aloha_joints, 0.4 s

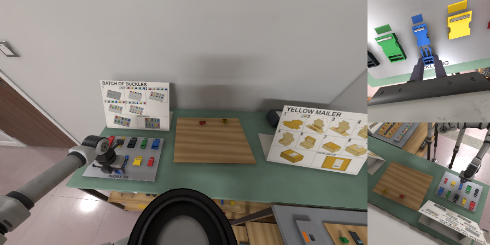R joints -108 101 107 122 90 71 -7, 496 309 26, -2 0 -100, -10 -100 0, 25. Torso joints 634. Base. Camera 250 -2 626, 69 -1 -73, -2 -100 0
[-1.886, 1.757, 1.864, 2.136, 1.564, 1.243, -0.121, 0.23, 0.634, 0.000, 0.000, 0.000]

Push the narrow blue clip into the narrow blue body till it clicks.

[-1.844, 1.750, 1.863, 2.106, 1.559, 1.247, -0.133, 0.00, 0.634, 0.000, 0.000, 0.000]
